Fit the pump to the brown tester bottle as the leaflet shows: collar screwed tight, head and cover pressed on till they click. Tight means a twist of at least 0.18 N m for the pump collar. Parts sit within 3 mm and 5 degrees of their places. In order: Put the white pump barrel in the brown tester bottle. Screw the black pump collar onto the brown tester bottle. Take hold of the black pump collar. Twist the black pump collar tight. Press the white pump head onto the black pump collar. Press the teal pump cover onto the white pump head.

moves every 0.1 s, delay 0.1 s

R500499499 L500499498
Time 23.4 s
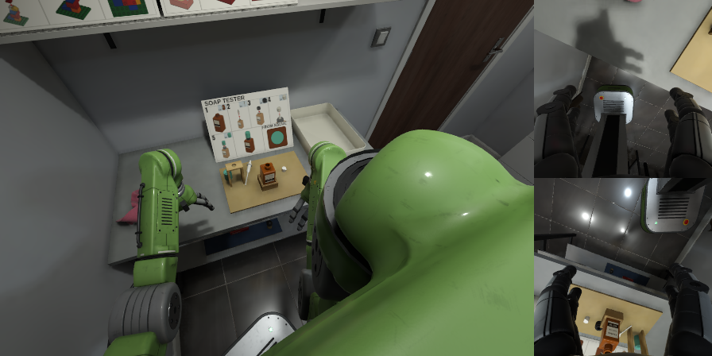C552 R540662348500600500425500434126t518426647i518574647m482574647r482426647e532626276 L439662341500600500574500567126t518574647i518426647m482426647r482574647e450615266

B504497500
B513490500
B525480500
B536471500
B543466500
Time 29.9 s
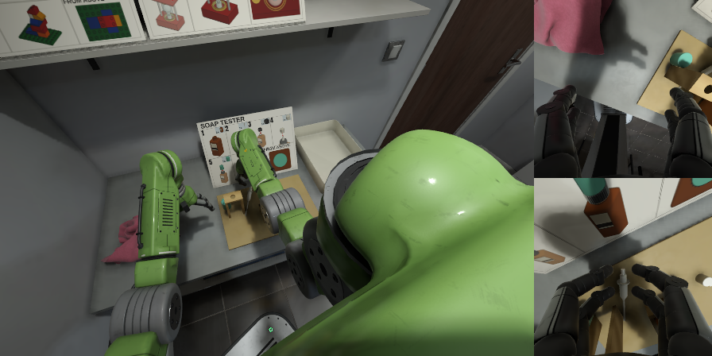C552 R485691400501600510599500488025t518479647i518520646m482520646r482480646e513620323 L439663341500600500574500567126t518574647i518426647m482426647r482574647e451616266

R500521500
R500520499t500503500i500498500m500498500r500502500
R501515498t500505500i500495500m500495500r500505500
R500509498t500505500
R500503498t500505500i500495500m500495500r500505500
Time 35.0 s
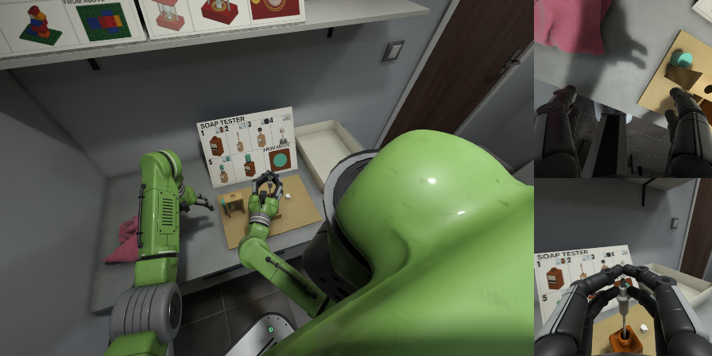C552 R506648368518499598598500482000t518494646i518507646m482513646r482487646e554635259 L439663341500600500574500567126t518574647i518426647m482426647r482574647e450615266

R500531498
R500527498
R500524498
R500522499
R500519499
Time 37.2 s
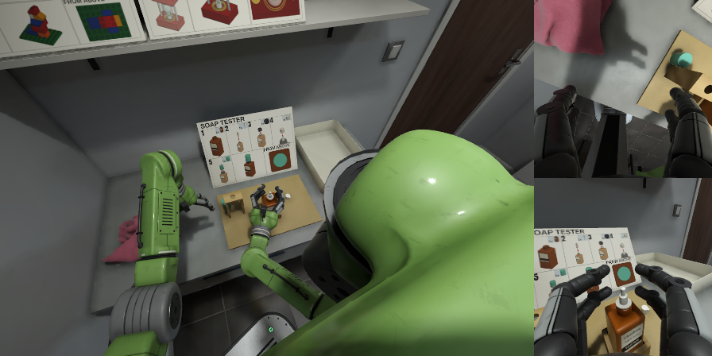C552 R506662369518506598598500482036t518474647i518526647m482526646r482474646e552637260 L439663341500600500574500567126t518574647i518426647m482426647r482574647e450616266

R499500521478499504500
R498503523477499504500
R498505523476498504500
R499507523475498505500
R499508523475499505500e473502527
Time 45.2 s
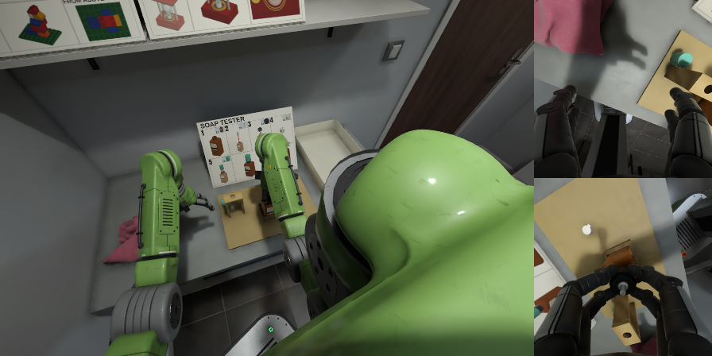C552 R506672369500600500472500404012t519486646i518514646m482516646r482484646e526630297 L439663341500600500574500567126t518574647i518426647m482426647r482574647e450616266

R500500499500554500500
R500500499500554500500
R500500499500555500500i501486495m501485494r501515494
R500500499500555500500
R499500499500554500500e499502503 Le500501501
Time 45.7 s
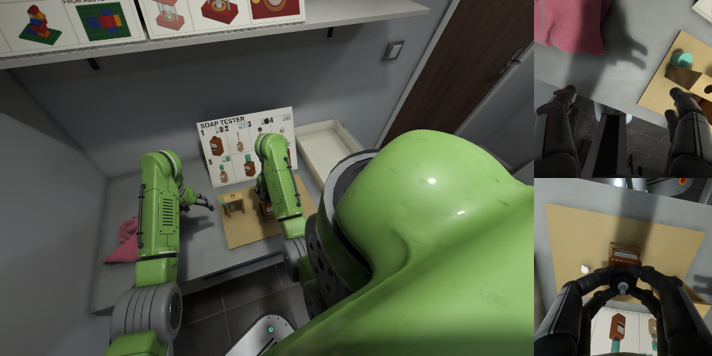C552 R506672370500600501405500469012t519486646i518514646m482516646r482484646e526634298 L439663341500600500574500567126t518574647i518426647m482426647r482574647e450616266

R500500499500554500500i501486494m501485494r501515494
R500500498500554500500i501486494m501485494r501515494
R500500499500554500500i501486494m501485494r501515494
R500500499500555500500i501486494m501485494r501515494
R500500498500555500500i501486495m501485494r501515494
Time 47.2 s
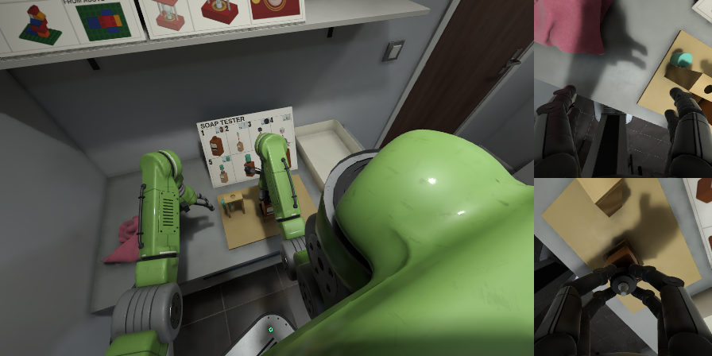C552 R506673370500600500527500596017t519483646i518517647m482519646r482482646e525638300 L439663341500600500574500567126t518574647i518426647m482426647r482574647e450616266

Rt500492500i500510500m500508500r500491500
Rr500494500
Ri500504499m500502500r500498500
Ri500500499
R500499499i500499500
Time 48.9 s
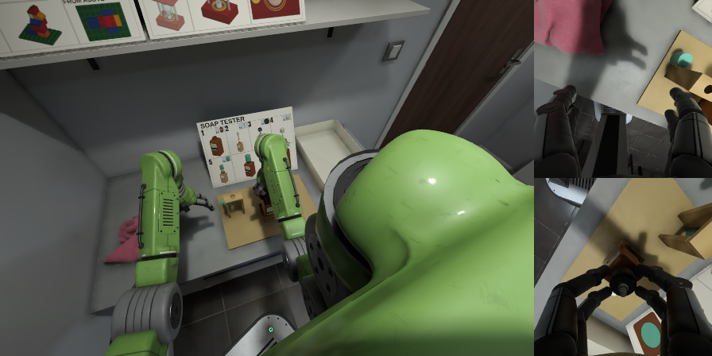C552 R506673369500600500405500531034t518475646i518525646m482525646r482475646e526634298 L439663341500600500574500567126t518574647i518426647m482426647r482574647e450616266

R500499499500444500500
R500499499500444500500
R500499498500443500500
R500499498500444500500
R500499498500444500500
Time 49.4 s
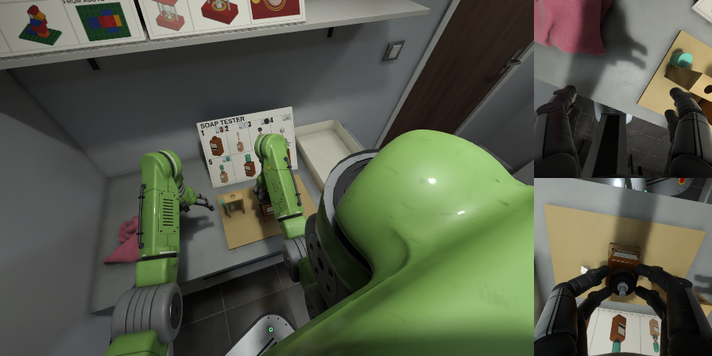C552 R506673369500600500424500435034t518475646i518525646m482525646r482475646e526630297 L439663341500600500574500567126t518574647i518426647m482426647r482574647e450616266

R500499499500444500500
R500499499500443500500
R500499498500443500500
R500499498500444500500t500502500i500497500m500498500r500502500
R500499499500444500500t500508500i500492500m500492500r500507500
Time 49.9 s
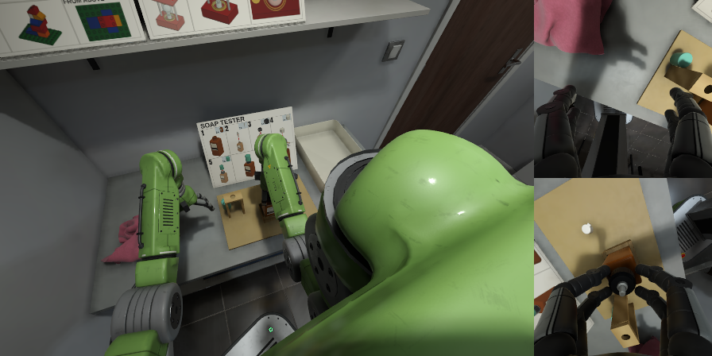C552 R506673369500600500514500401033t518475646i518525646m482525646r482476646e526626296 L439663341500600500574500567126t518574647i518426647m482426647r482574647e450616266

R500499499500447500500t500511500i500488500m500489500r500511500
R500499498500466500500t500510500i500490500m500489500r500511500
Rt500501499i500496498m500497499r500503499
Rt500504497i500491495m500492496r500508496
R500499499501504500500t500509495i500485493m500486493r500514493
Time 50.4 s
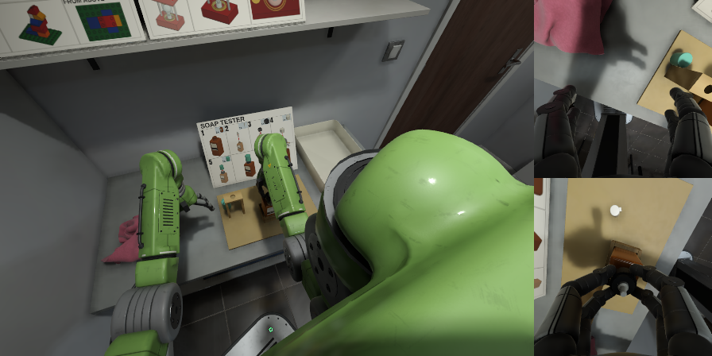C552 R506673369500600500560499420018t518483646i518516646m482517646r482482646e527624296 L439663341500600500574500567126t518574647i518426647m482426647r482574647e450616266

R500499499501523500500i500487494m500487494
R500499499500544500500t500508497i500488496m500489496r500513495
R500500498500555500500
R500500499500557500500
R500500499501558500500
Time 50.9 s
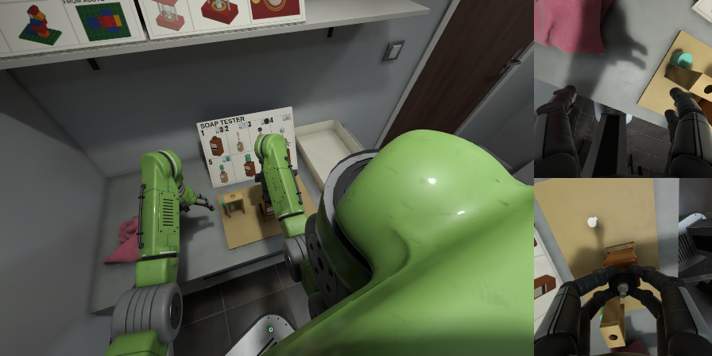C552 R506674369500600500493500400015t519484645i518515645m482516645r482484645e526627297 L439663341500600500574500567126t518574647i518426647m482426647r482574647e450616266

R500499499501558500500
R500499498500558500500
R500499498500558500500
R500499499500558500500
R500499499500557500500
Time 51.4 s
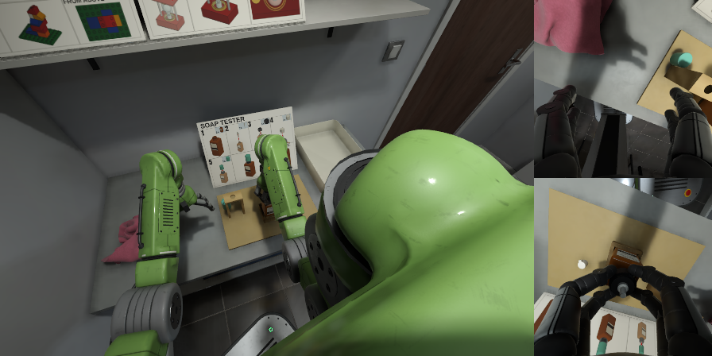C552 R506674369500600500410500456015t519485645i518515645m482516645r482484645e526632297 L439663341500600500574500567126t518574647i518426647m482426647r482574647e450616266

R500499499500557500500
R500499498500557500500
R500499498500558500500
R500499499500558500500
R500499499500558500500
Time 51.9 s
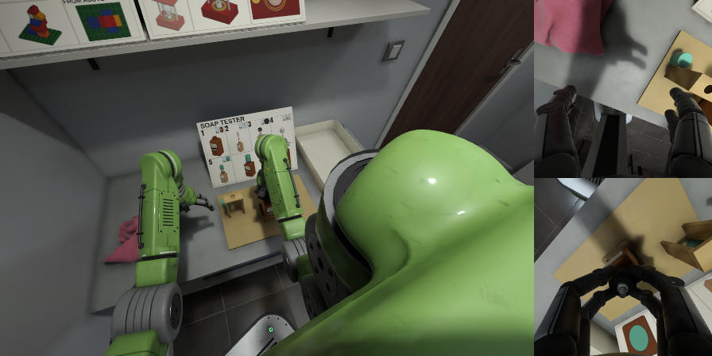C552 R506674369500600500422500563015t519485645i518515645m482516645r482484645e526636299 L439663341500600500574500567126t518574647i518426647m482426647r482574647e450616266

R500499498500557500500
R500499498500557499500
R500499499500558499500
R500499499500558500500
R500499498501557500500
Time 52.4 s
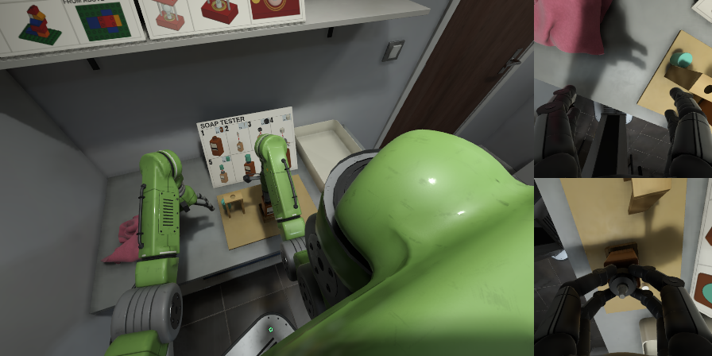C552 R506674369500600500514500599015t519485645i518515645m482516645r482484645e526639300 L439663341500600500574500567126t518574647i518426647m482426647r482574647e450616266

R500499498501556500500
R500499498500552500500t500505498i500491496m500492497r500510496
R500499498500534500500t500502499i500497499m500497499r500503499
R500499498500515500500t500499500i500501500m500501500r500499500
Rt500499500i500501500m500501500r500499500
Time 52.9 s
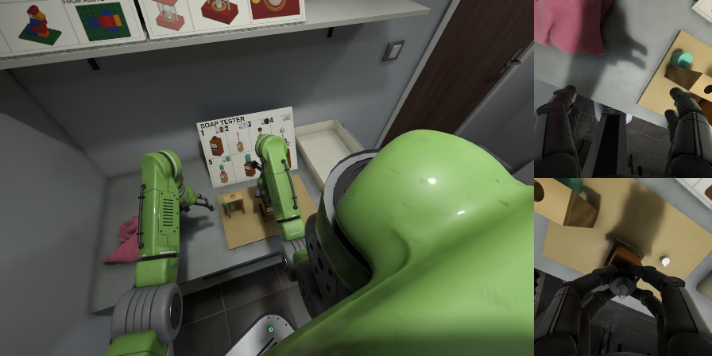C552 R506674369500600500569500572017t519483645i518516646m482517645r482482646e525639300 L439663341500600500574500567126t518574647i518426647m482426647r482574647e450616266

Rt500498500i500502500m500502500r500498500
Rt500498500i500502500m500502500r500498500
Rt500495500i500506500m500505500r500495500
Rt500494501i500507501m500506501r500494501
hold
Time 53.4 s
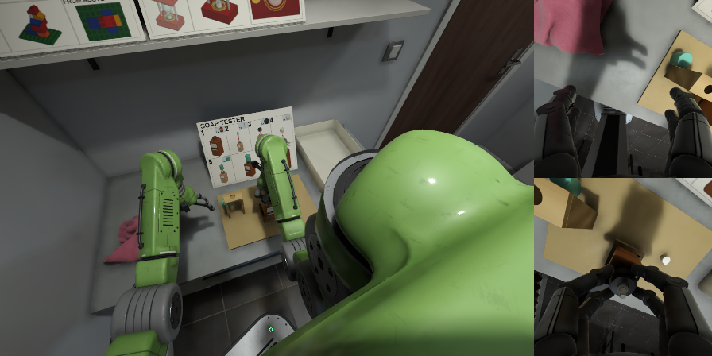C552 R506674369500600500569500572027t519478645i518522646m482522646r482478646e526639300 L439663341500600500574500567126t518574647i518426647m482426647r482574647e450616266

Rm500503501
hold
Rt500499500
Rm500501500
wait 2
R500498499500479500500
R500498499500457500500
R500498499500446500500
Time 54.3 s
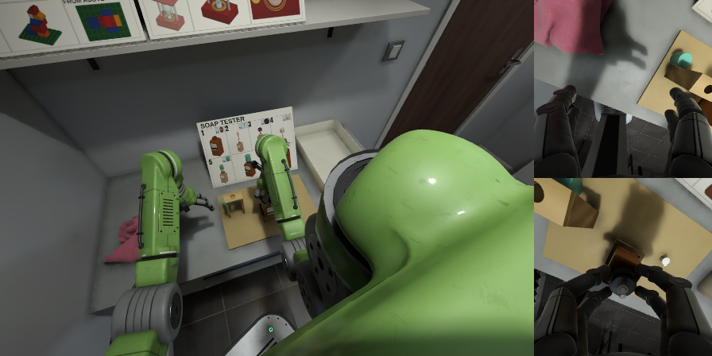C552 R506674369500600500553500584033t519475646i518525647m482525646r482475646e526638300 L439663341500600500574500567126t518574647i518426647m482426647r482574647e450616266

R500499498500445500500
R500499498500446500500
R500499499500446500500
R500499499500445500500
R500499499500446500500
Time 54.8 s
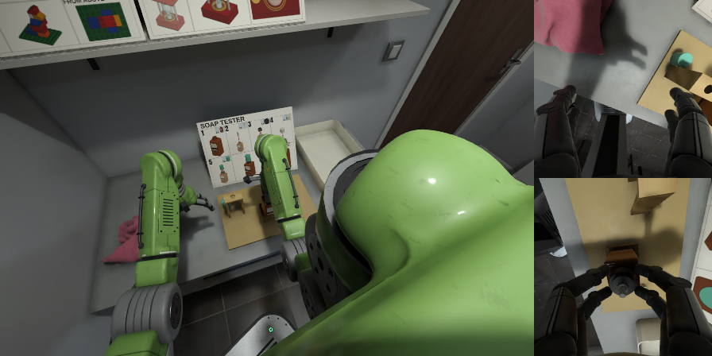C552 R506674370500600500460500591033t519475646i518525647m482525646r482475646e526636299 L439663341500600500574500567126t518574647i518426647m482426647r482574647e450616266

R500499498500446500500
R500499498500445500500
R500499498500445500500
R500499499500446500500
R500498499500446500500
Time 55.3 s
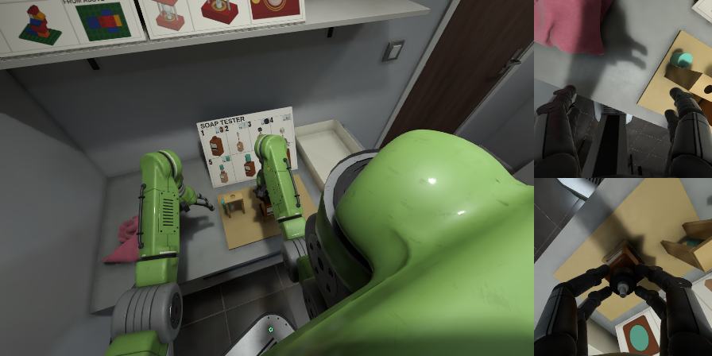C552 R506674369500600500402500518033t519475646i518525647m482525646r482475646e526633298 L439663341500600500574500567126t518574647i518426647m482426647r482574647e450616266

R500499499500445500500
R500499498500446500500
R500499498500446500500t500502500i500497500m500497500r500503500
R500499498500446500500t500504500i500495500m500495500r500505500
R500499499500449500500
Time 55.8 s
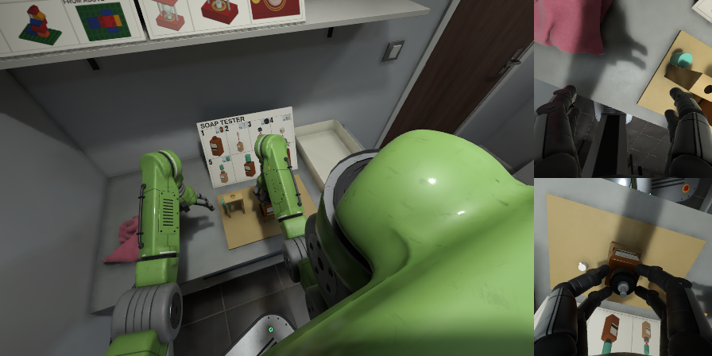C552 R506674369500600500430500428031t519476646i518523647m482524646r482477646e526629297 L439663341500600500574500567126t518574647i518426647m482426647r482574647e450616266

R500499499500467500500t500504500i500495500m500495500r500505500
Rt500504500i500495500m500495500r500505500
R500499499501498500500t500504500i500495500m500495500r500505500
R500499499501504500500t500504500i500495500m500495500r500505500
R500499498500523500500t500504501i500500499m500500499r500500499
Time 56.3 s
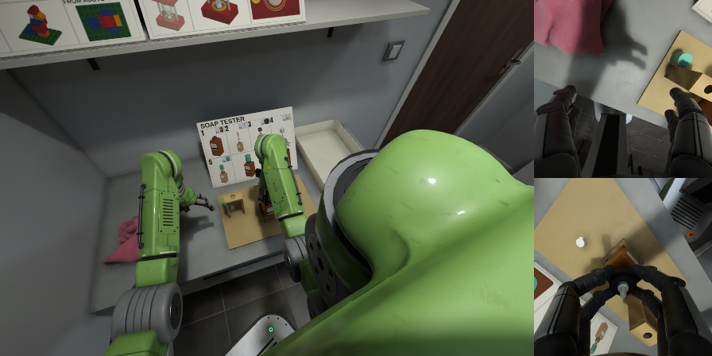C552 R506674370500600500463500407019t519482646i518517647m482517647r482483647e526628296 L439663341500600500574500567126t518574647i518426647m482426647r482574647e450616266

R500500498500543500500t500510496i500484493m500484493r500516493
R500500499500554500500t500521489i500468483m500468483r500531483
R500500499500556500500t500528482i500458473m500458473r500541473
R500500499500556500500t499527484i500460475m500460475r500540475
R500500498500556500500
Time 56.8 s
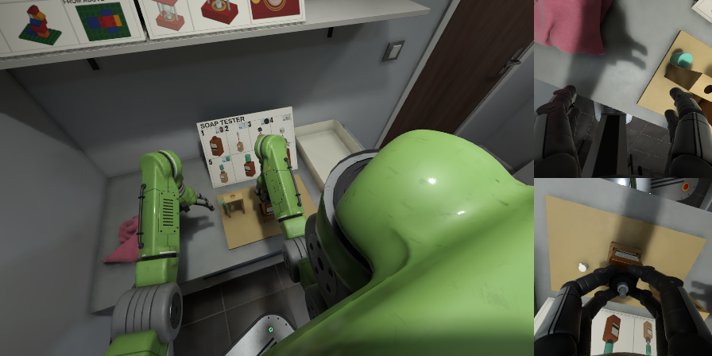C552 R506674369500600500404500472007t521489644i518512645m482513645r482485645e526632297 L439663341500600500574500567126t518574647i518426647m482426647r482574647e450616266

R500499498500556500500t497522487i500463476
R500499498500557500500
R500499498500556500500
R500499498500556500500
R500499499500556500500
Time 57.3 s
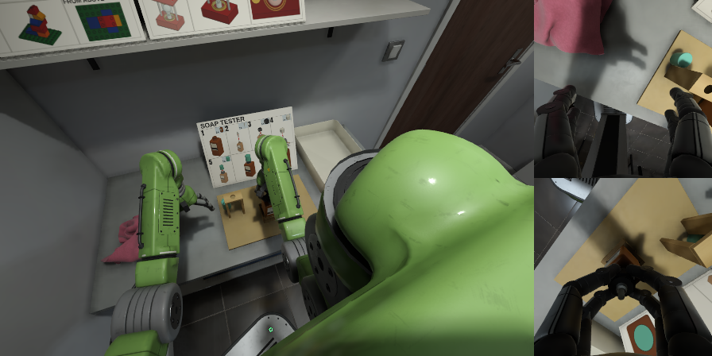C552 R506674369500600500419500558006t521489643i518512645m482513645r482485645e526636298 L439663341500600500574500567126t518574647i518426647m482426647r482574647e450616266

R500500499500556500500
R500500498500557500500
R500499498500556500500
R500499498500556500500
R500499499500553500500
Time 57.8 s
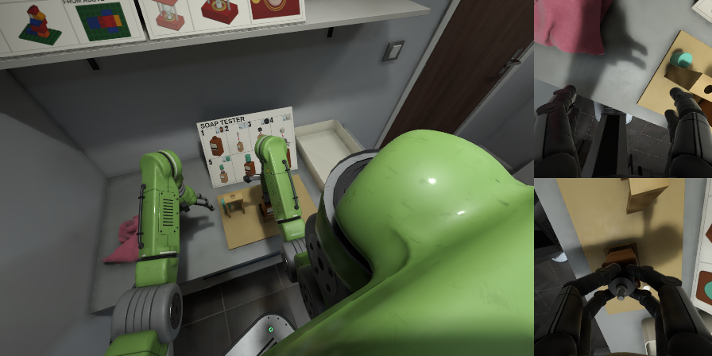C552 R507675369500600500516500599006t521489643i518512645m482513645r482485645e526639299 L439663341500600500574500567126t518574647i518426647m482426647r482574647e450616266

R499499499500534500500
R499499498500513500500
hold
hold
Ri500464476m500463476r500539475
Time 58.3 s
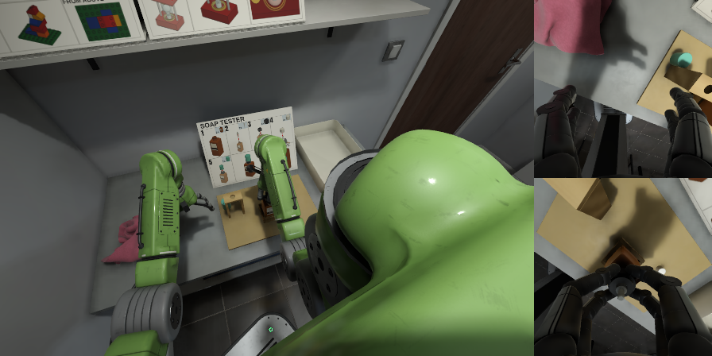C552 R506675369501600500545500590007t521489644i518512645m482513645r482485645e525640300 L439663341500600500574500567126t518574647i518426647m482426647r482574647e450616266

Rt498514493i500474485m500472485r500529484
R500500498t498499500i500495497m500494497r500508496
Rt498487503i500511502m500510502r500492501
Rt498486503i500514502m500512501r500490501
Rt498485502i500515502m500512501r500489501
Rt499494501
Rt499500500i500502500m500502500r500498500
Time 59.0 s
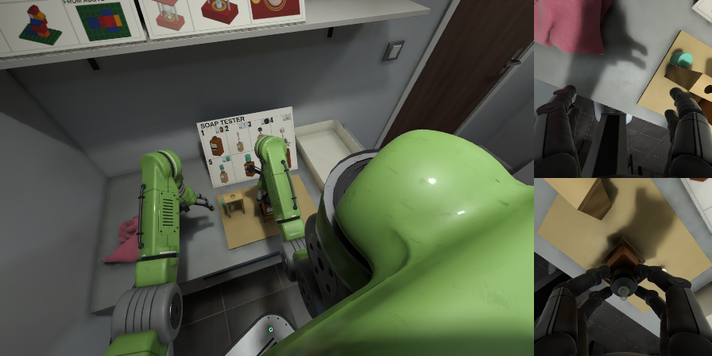C552 R506675369501600500545500589038t518473647i518527647m482526646r482474646e526640300 L439663341500600500574500567126t518574647i518426647m482426647r482574647e450616266

Rt500502500m500499500
Ri500498500
Rr500501500
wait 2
R500491499500499500500t500502500i500498500m500498500r500502500
R500482499500498500500t500508498i500489497m500490497r500510497
R500476499500497500500t500502500i500497500m500498500r500502500
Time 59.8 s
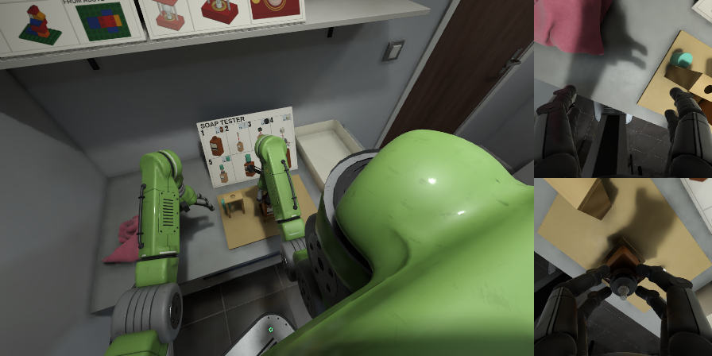C552 R506672370501600500544500590029t518477646i518523646m482523646r482477646e525637300 L439663341500600499574500567126t518574647i518426647m482426647r482574647e450616266

R502475500500496501500i500501501m500501501r500499501
R512474507500495501500t500497501
R523477516500494500500e504474512 Le500501501
R533485524500493500500i500501500
R539495529500492500500
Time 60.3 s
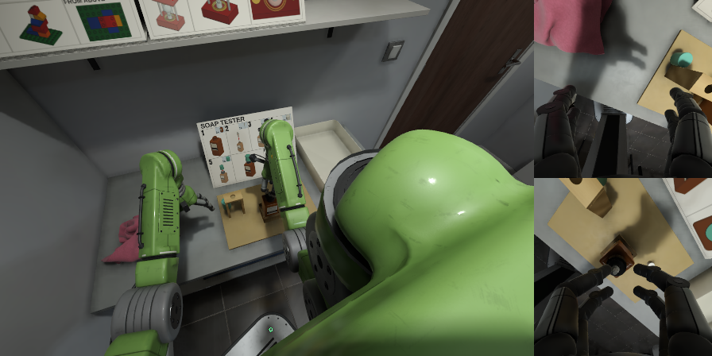C552 R513662374500600499536501593030t518477647i518523647m482523647r482477647e527625305 L439663341500600500574500567126t518574647i518426647m482426647r482574647e450617267

R539510528501492500500
R534522525501492499500
R524536517501492499500
R515544510501492500500
R507548503501492500500
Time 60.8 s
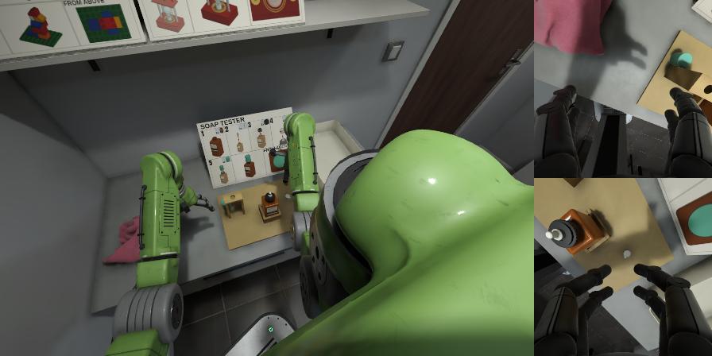C552 R529673387500600499523501597031t518477647i518523647m482523647r482477647e531630312 L439664340500600500574500567126t518574647i518426647m482426647r482574647e450618266

R502545500502493500500
R500536498502494500500
R499525498502496500500
R499513498
hold
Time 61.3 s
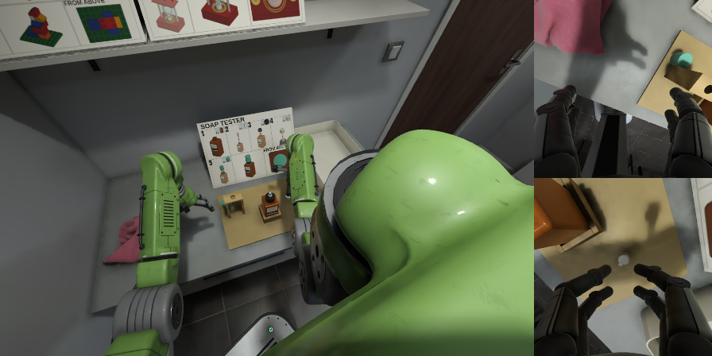C552 R531691388500600500512500599031t518477647i518523647m482523647r482477647e532635311 L439663340500600500574500567126t518574647i518426647m482426647r482574647e450618266

R500500498
R500499498500500500500
hold
hold
R500508500500499500500e500507502 Le500503502
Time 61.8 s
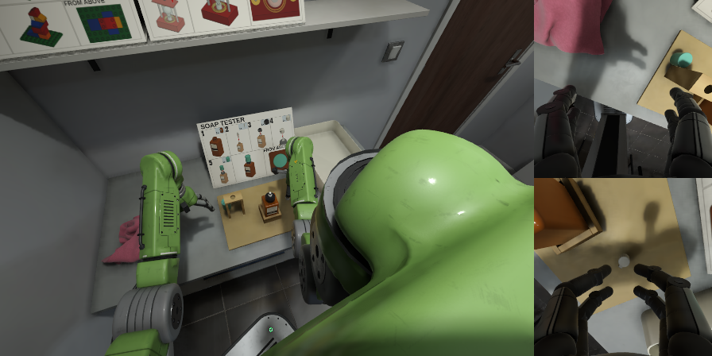C552 R531692388500600500512500599031t518477647i518523647m482523647r482477647e532635310 L439663341500600500574500567126t518574647i518426647m482426647r482574647e450618266

R500516501
R500521500
R500518500t500503500i500497500m500497500r500503500
R500515498t500508500i500491500m500491500r500509500
R500509498t500512500i500487500m500488500r500512500
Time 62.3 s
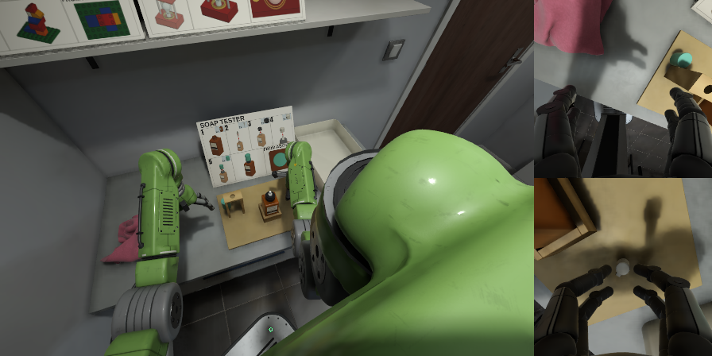C552 R531700388500600499511501599025t518480647i518521647m482521647r482479647e532636311 L439662340500600500574500567126t518574647i518426647m482426647r482574647e450617266

Rt500503499i500495498m500495498r500505498
Rt500506497i500490496m500491496r500509496
Rt500510495i500484493m500488494r500512494
R500500499t500512496i500484494m500487495r500513495
Ri500484494
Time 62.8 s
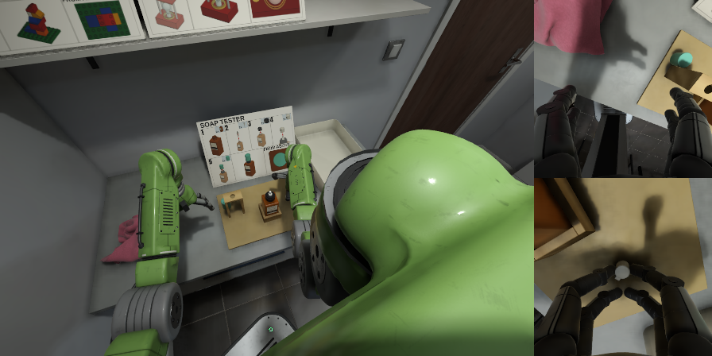C552 R531701388500600500511500599015t518484646i518516646m482506642r482494642e532636311 L439662341500600500574500567126t518574647i518426647m482426647r482574647e450617266

R500499499r500506498
Rt500511496
hold
R500498499
R500490499500501500500
R500480499500502500500
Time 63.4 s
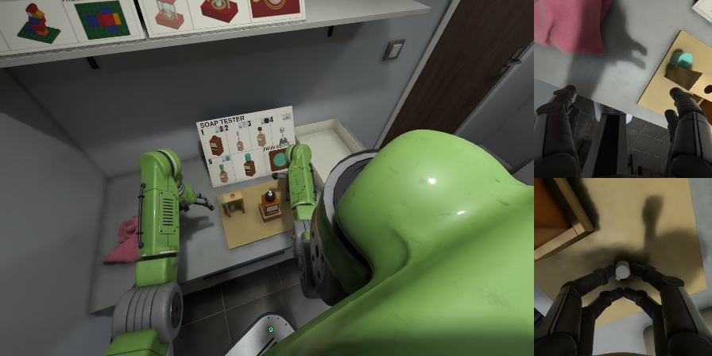C552 R531700388500600500512500599015t518485646i518516646m482506643r482494643e532636311 L439662341500600500574500567126t518574647i518426647m482426647r482574647e450617266

R500467498500506500500
R499458496500510499500
R497451495500512499500
R495448492500513500500
R490449488499514500500
